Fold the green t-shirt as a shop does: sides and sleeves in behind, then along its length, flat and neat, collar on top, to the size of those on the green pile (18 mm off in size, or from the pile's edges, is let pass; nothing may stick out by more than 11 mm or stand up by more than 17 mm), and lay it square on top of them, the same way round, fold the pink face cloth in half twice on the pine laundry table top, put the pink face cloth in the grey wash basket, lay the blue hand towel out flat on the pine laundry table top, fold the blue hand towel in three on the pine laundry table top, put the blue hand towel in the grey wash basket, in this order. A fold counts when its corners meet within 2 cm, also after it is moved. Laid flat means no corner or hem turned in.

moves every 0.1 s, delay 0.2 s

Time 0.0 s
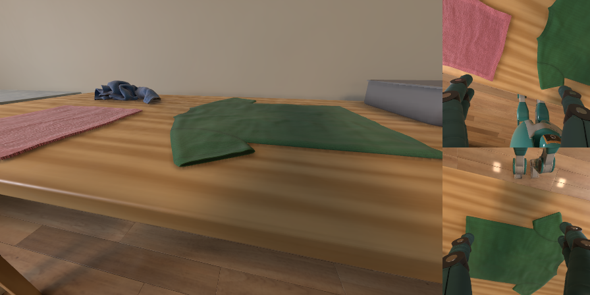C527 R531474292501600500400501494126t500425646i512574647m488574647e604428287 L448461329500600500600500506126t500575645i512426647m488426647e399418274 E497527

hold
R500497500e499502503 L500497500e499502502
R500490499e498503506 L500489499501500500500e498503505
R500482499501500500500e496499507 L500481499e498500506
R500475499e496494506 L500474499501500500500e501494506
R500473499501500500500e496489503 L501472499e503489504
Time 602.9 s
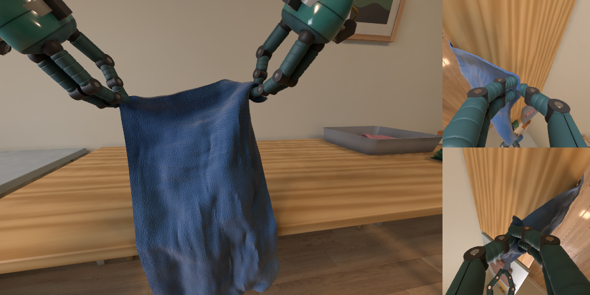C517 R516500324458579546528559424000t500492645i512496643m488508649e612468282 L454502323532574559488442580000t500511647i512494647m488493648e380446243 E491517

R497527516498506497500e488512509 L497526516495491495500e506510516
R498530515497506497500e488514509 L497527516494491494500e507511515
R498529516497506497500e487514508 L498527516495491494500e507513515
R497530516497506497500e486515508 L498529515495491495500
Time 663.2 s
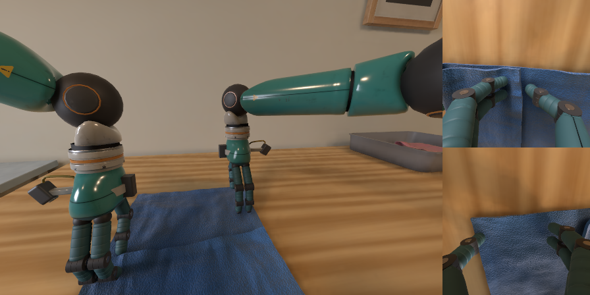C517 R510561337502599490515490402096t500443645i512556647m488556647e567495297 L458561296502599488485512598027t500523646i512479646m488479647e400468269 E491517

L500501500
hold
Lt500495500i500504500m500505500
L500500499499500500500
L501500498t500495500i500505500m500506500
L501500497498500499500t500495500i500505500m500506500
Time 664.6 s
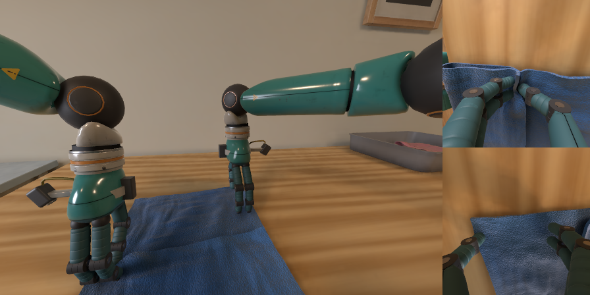C517 R510561337502599490515490402096t500443646i512556647m488556647e567495297 L458560294502598482485518597002t500510646i512491647m488490648e400469270 E491517

L500501499i500507499m500505498
Li500507499
Lt500496499i500502499m500506498
Lt500492497i500504497m500509496
Lt500489495i500506496m500512495
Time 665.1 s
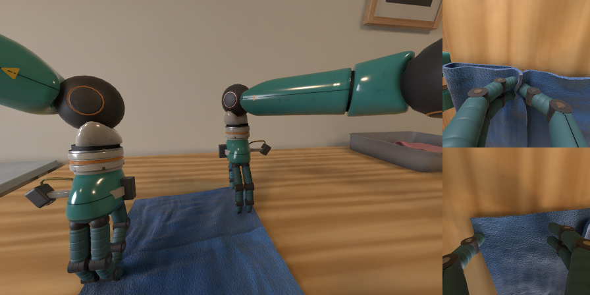C517 R510561337502599490515490402096t500443646i512556647m488556647e567495297 L459560293502598482485519597002t500513646i512495648m488492648e400469270 E491517

Rt500500499 Lt500489495i500507496
Li500507497
Lt500490496
L500499500
Rt500500501 L500496500
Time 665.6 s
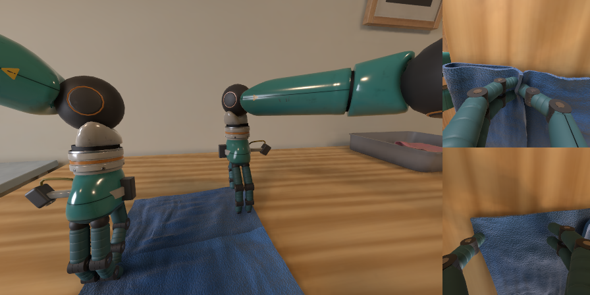C517 R510561337502599490515490402096t500443645i512556647m488556647e567495297 L459560293502598482485519597000t500511646i512495646m488494648e400469270 E491517

L500495501
L500494502
L499495504
L499496505
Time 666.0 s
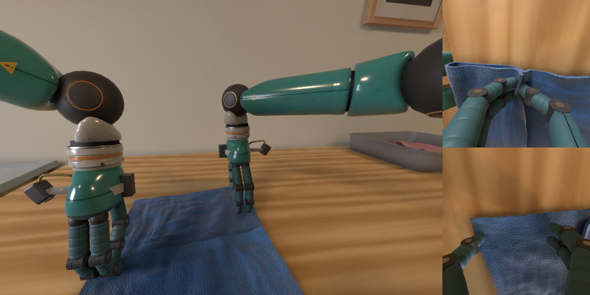C517 R510561337502599490515490402096t500443646i512556647m488556647e567495297 L459558293502598482485519597000t500510646i512495646m488495648e400468269 E491517

L499497504
L500498502
hold
hold
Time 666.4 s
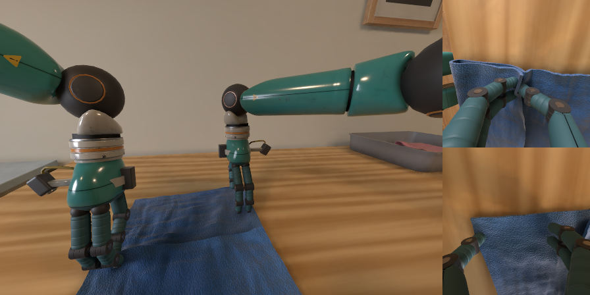C517 R510561337502599490515490402096t500443646i512556647m488556647e567495297 L458557295502598482485519597000t500510646i512495646m488495648e400467269 E491517

L500500501
L500500502t500494497i500503498m500505497
L500500503t500500499i500496500m500497499
Lt500504500i500491500m500492499
L499501501t500505500i500491500m500492499
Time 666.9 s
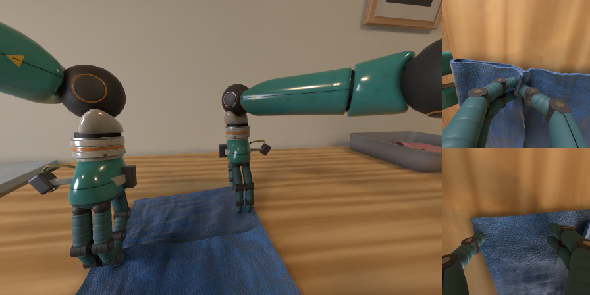C517 R510561337502599490515490402096t500443646i512556647m488556647e567495297 L458557296502598482485519597000t500510645i512494646m488493647e400468270 E491517

Lt500505501m500493500
hold
Lt500501500i500499500m500499500
Lt500495500i500504500m500504500
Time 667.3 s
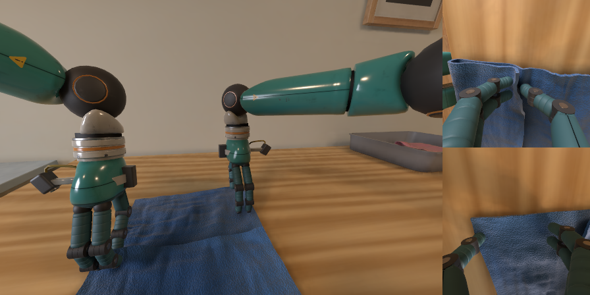C517 R510561337502599490515490402096t500443646i512556647m488556647e567495297 L458557296502598482485519597012t500515646i512486646m488486647e400468270 E491517

Rt500500499 L500499501m500505500
L500499502t500495500m500505500
L500499502t500495500i500504500m500505500
Lt500495500i500504500m500505500
Lt500495500i500504500m500505500
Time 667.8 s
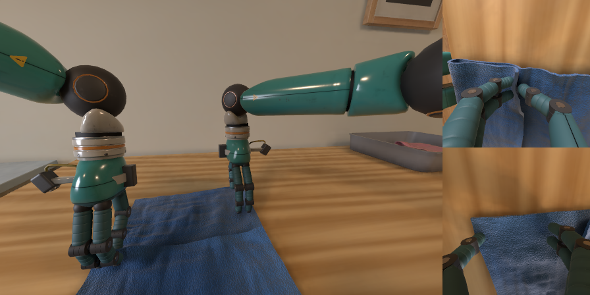C517 R510561337502599490515490402096t500443645i512556647m488556647e567495297 L458557297502598482485519597003t500510646i512489646m488490647e401468270 E491517

L500500501t500494500i500505500m500506500
Rt500500501 Lt500493499i500505500m500507499
Lt500498499i500506500m500508499
L500498500t500498498i500507499m500504498
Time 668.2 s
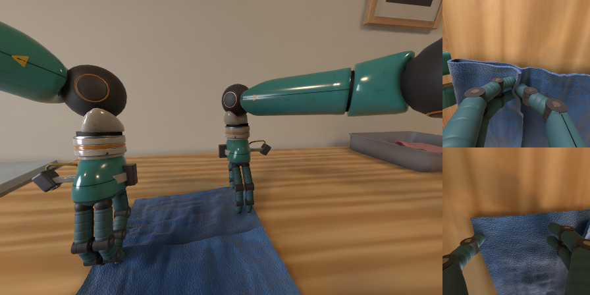C517 R510561337502599490515490402096t500443645i512556647m488556647e567495297 L458557297502598482485519597000t500507647i512492647m488492648e401468270 E491517

L500497501t500493497i500504498m500506497
L500496502t500489496i500505497m500507497
L500496502t500486495i500507496m500510496
Lt500486494i500509496m500511495
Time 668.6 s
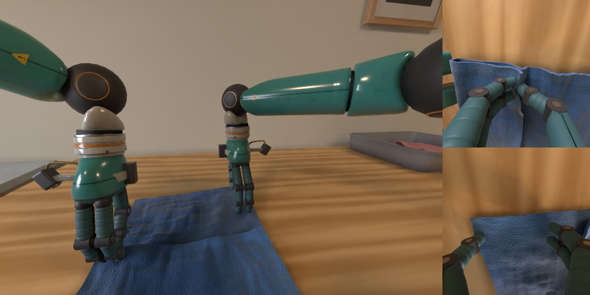C517 R510561337502599490515490402096t500443646i512556647m488556647e567495297 L458556297502598482485519597000t500508647i512493648m488494648e401467270 E491517

hold
hold
L500500500501500500500t500490495i500507497m500508496
L500501501503500500500t500501497i500497498m500498498
L500501501505500501500t500513499i500487499m500487499
